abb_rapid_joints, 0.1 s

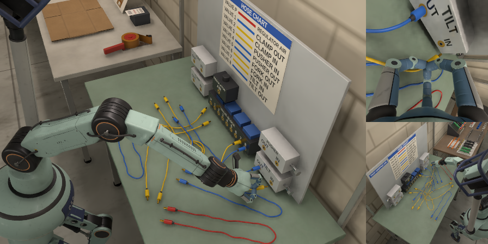R joints 10 45 71 64 24 -20, 753 -55 46, 68 23 -70, 60 -72 34, 1, tips 0 -10 133, 5 3 130, -9 6 133. Torso joints 220. Base. Camera 485 -798 1105, 1 72 -70, 100 -2 0
MoveAbsJ [10.5,45.3,71.3,63.5,24.4,-20.3], vmax, fine, tool0;
g_MoveTo 1.2;
Set_thumb [0.0,-9.7,133.1];
Set_index [4.9,3.0,129.8];
Set_middle [-8.6,5.8,133.1];
Set_torso [220.2];
Set_base [0.0,0.0,0.0];

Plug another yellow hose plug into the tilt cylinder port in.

MoveAbsJ [10.1,47.3,68.9,64.9,23.8,-21.7], vmax, fine, tool0;
g_MoveTo 0.0;
Set_thumb [0.0,-3.9,128.9];
Set_index [1.0,0.8,127.3];
Set_middle [-0.6,0.7,126.9];
Set_base [0.2,0.0,0.0];
